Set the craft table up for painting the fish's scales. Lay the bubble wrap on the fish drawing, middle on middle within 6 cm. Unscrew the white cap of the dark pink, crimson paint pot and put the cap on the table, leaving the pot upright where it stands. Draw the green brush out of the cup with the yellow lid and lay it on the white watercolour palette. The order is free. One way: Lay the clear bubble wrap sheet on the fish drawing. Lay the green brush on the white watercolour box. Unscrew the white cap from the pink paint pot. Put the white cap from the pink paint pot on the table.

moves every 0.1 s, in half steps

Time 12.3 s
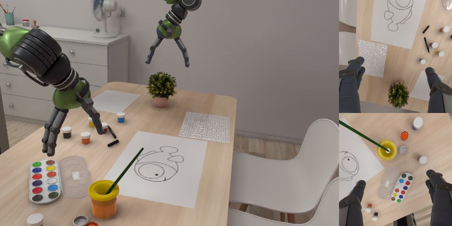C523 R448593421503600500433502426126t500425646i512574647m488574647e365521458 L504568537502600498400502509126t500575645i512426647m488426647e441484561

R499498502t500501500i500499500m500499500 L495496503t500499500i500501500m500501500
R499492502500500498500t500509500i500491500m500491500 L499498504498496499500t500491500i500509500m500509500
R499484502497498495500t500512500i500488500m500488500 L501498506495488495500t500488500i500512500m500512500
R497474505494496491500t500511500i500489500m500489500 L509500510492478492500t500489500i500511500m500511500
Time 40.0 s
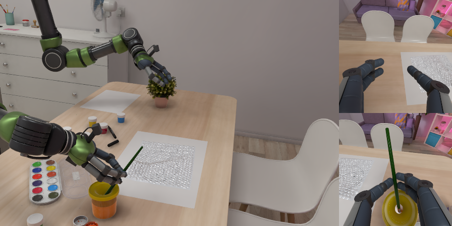C523 R475615417584555493498491400003t500488645i512508646m488509647e362579458 L502591550574562475468500405050t500534646i512467647m488467647e383582583

hold
Rt500508497
Rm500493497
Ri500494497
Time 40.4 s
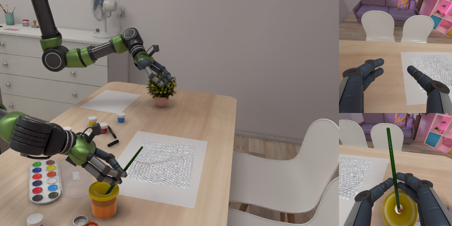C523 R475615417584555493498491400003t500489645i512509647m488509647e362579458 L502591550574562475468500405050t500534646i512467647m488467647e383582583

hold
hold
R509484502
R519468503
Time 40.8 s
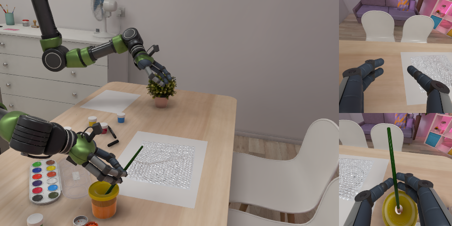C523 R476614417584555493498491400003t500489645i512509646m488509647e362579458 L502591550574562475468500405050t500534646i512467647m488467647e383582583

R528450505
R532442506
R534440506
R536438504
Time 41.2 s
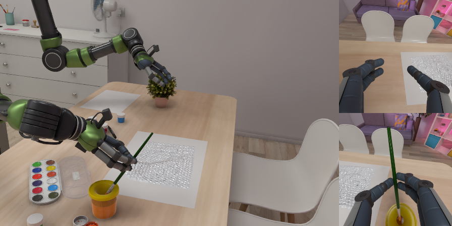C523 R482604418584555493498491400003t500489645i512509646m488509647e366578456 L502591550574562475468500405050t500534646i512467647m488467647e383582583

R536438505
R536440505500500498500
R530446505
R524456504
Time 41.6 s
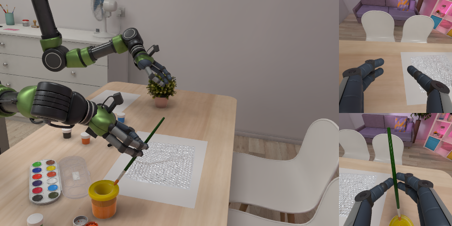C523 R489594418584554493498490400003t500489645i512509646m488509647e371576454 L502591550574562475468500405050t500534646i512467647m488467647e383582583

R514472505
hold
R500496500
hold
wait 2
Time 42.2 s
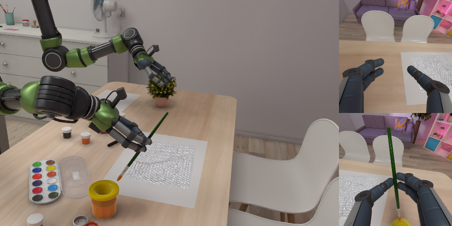C523 R490592418584554493498490400003t500489645i512509646m488509647e373575453 L502591550574562475468500405050t500534646i512467647m488467647e383582583

R487496505503506503500
R476496512508514508500
R460494520514522515500
R446496524517528518500 L498498500
